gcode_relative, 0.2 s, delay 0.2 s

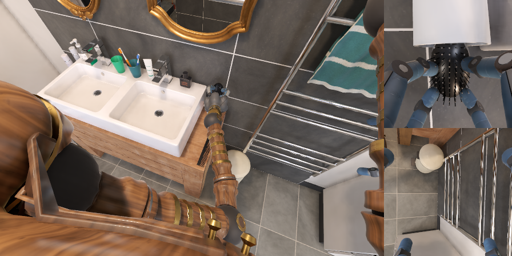R 521 -452 442, 35 40 -85, 77 -63 2, 195, tips 0 -110 179, 109 0 179, 0 109 179, -109 0 179. L 808 145 197, 93 16 -33, -35 68 -64, 54, tips 0 41 178, 31 -4 182, 1 -33 177, -39 2 178. Camera 102 23 927, 50 20 -84, 37 -93 0

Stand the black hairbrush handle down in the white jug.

T2 G91 G1 X0.0 Y0.0 Z0.0 A0.0 B0.0 C0.0 S39.8
